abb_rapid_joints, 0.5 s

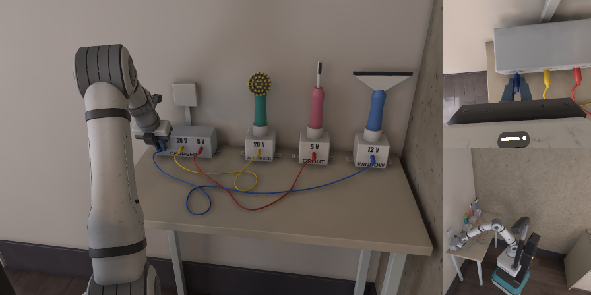R joints -40 28 99 -16 29 29, 565 380 50, 41 16 -90, 38 -92 0, 12. Torso joints 332. Base. Camera -193 -415 648, 70 51 -49, 56 -83 -6
MoveAbsJ [-39.7,27.7,98.9,-15.9,29.4,29.4], vmax, fine, tool0;
g_MoveTo 11.6;
Set_torso [332.3];
Set_base [0.0,0.0,0.0];

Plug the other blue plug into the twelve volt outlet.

MoveAbsJ [-39.4,28.4,97.9,-16.1,28.8,29.4], vmax, fine, tool0;
g_MoveTo 0.2;
Set_base [0.2,0.0,0.0];
